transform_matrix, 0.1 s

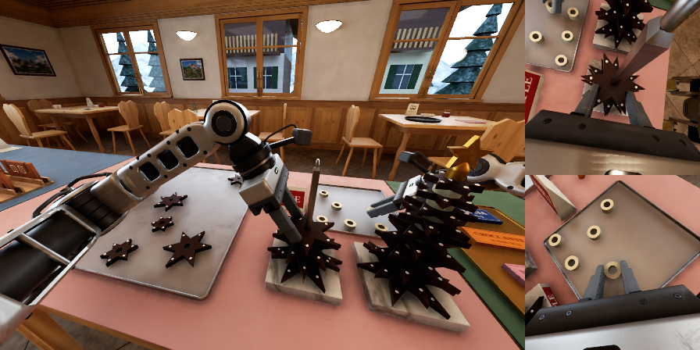R 569 -201 831, 33 55 -77, 86 -51 0, 28. L 383 13 907, -2 -54 -84, -100 3 0, 49. Base. Camera 130 19 1131, 87 19 -45, 21 -98 0
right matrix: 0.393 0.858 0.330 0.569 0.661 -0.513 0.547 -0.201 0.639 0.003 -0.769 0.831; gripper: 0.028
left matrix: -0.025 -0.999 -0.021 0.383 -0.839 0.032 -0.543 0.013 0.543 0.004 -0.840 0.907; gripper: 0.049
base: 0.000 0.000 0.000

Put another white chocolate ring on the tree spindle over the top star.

right matrix: 0.410 0.845 0.344 0.568 0.651 -0.535 0.539 -0.198 0.639 0.003 -0.769 0.868; gripper: 0.000
left matrix: -0.025 -0.999 -0.020 0.383 -0.839 0.032 -0.543 0.013 0.543 0.003 -0.840 0.903; gripper: 0.039
